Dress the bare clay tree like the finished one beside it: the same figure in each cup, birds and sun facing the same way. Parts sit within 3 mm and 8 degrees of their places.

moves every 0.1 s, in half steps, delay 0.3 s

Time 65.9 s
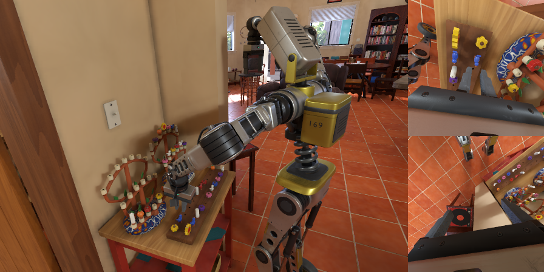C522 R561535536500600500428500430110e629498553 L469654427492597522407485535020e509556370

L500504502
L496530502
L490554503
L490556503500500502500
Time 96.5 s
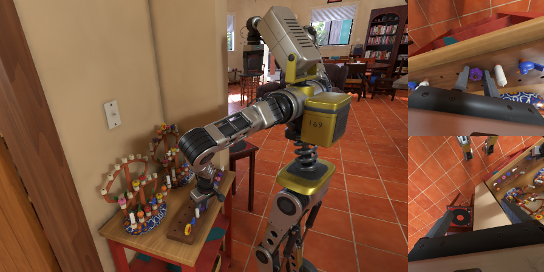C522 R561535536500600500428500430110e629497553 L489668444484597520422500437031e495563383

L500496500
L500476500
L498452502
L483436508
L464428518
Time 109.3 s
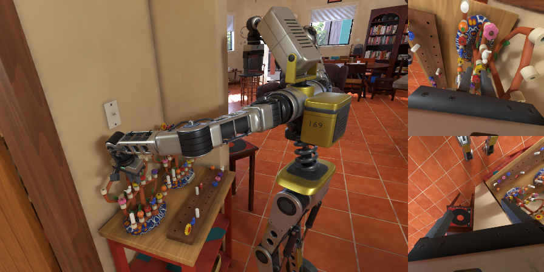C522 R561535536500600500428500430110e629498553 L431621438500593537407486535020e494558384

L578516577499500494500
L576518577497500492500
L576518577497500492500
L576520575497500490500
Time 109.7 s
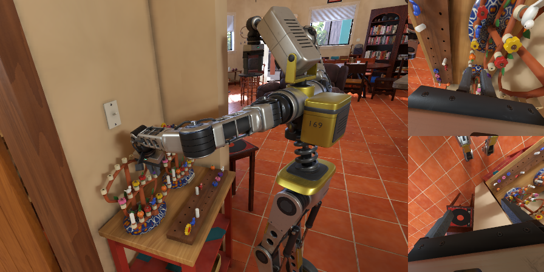C522 R561535536500600500428500430110e629498553 L447624454503594535407490535020e494558383

L576522575497500490500e474506535
L576522577497500490500e469504545
L576522575497500490500
L576524575497500490500
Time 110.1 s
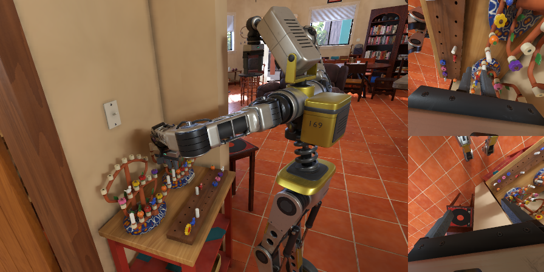C522 R561535536500600500428500430110e629497553 L464628471509594533406497535020e490560389

L576526575497500490500
L576526575497500492500
L575526572497500492500
L575528572497500492500
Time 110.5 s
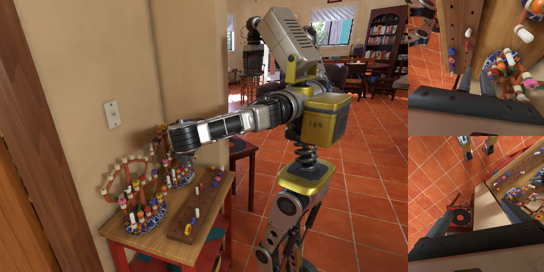C522 R561535536500600500428500430110e629498553 L480633487516594531406505535020e483563402

L574530574499500494500e485522585
L574532574499500494500e489518585
L573532572499500494500
L569534570498500496500
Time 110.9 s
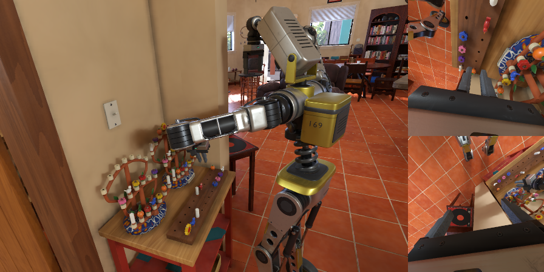C522 R561535536500600500428500430110e629498553 L497639503522593528407511535020e479568418

L562536561
L553536550500500498500
L537536530
L519534514500500498500
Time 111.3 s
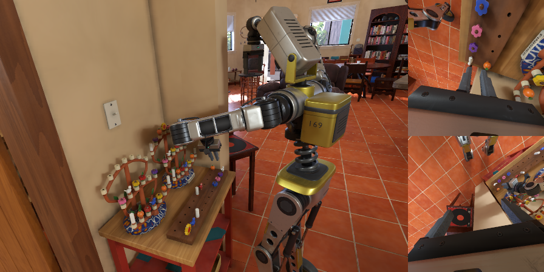C522 R561535536500600500428500430110e629498553 L512647518525593527407514535020e479573437

L508520505
hold
L500500500
hold
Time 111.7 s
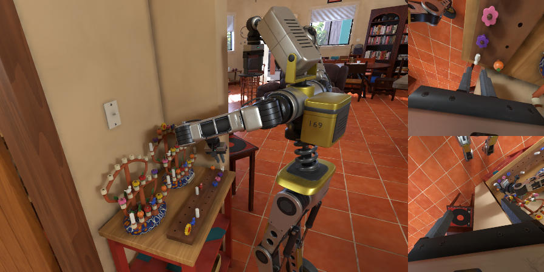C522 R561535536500600500428500430110e629498553 L517653522526593527408516535020e481578443

L500506498
L504530498
L508554497500498500500
L508556497
L504544496e507516509
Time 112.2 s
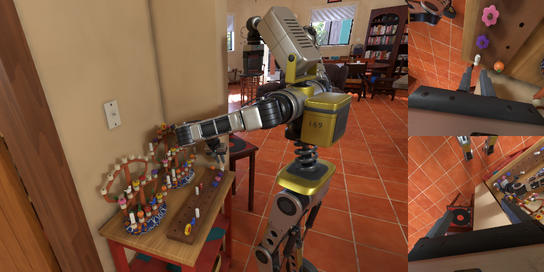C522 R561535536500600500428500430110e629498553 L518658522526593527408516535020e482579443

L504528498
L502516500
L500510498
L500504500500500502491
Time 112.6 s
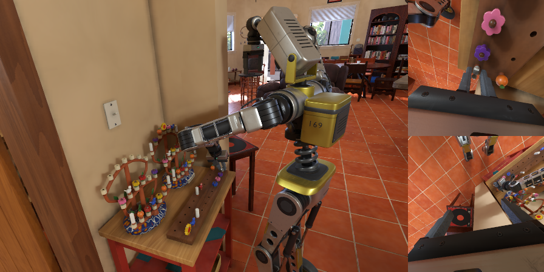C522 R561535536500600500428500430110e629498553 L519666521526593527407516534020e484584445

hold
L500500500500500500500
L500500500
L500496500
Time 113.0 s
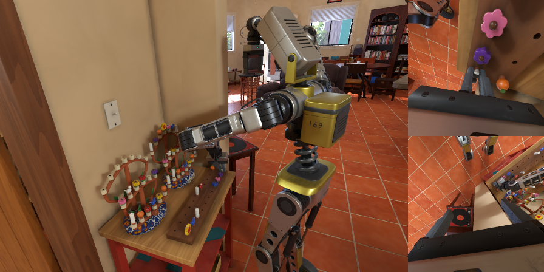C522 R561535536500600500428500430110e629498553 L519667521525593527407515534014e484584445

L500474500
L496448498500498500500
L475432485500484500500
L453428471500468500500
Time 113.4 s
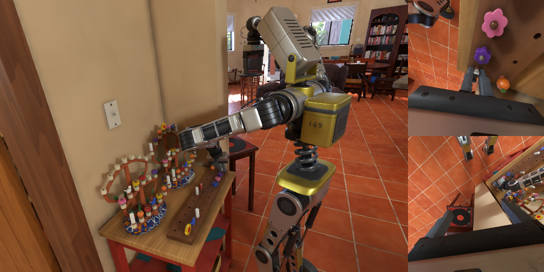C522 R561535536500600500428500430110e629498553 L519663521525593527407515534014e483583444

L432432458500452500500
L423442451500442500500
L421452451500436498500e495462419
L425460454500432498500
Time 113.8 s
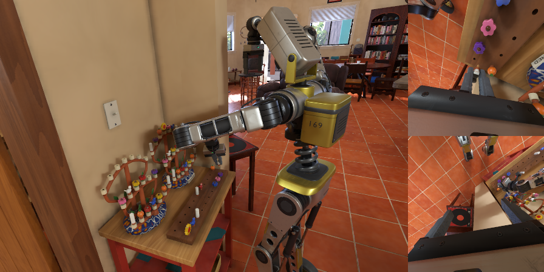C522 R561535536500600500428500430110e629498553 L508648514516593533401515507014e480576433

L432466458498430500500
L438470461498428500500
L442474464500428500500
L444476464500430500500
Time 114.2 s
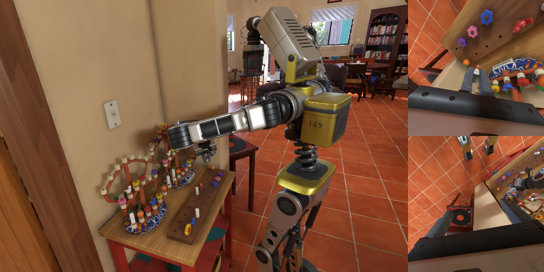C522 R561535536500600500428500430110e629498553 L494641506501593537408516464014e479569417

L446478464500430500500
L447478466500428500500
L450480464500428500500
L452480465500428500500e500492500
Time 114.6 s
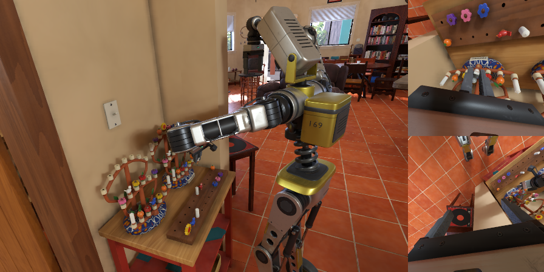C522 R561535536500600500428500430110e629498553 L481635498482593533438516423014e481568410

L450480462500430500500e498486498
L450480462500430500500
L450480460498428500500
L450478458498428500500
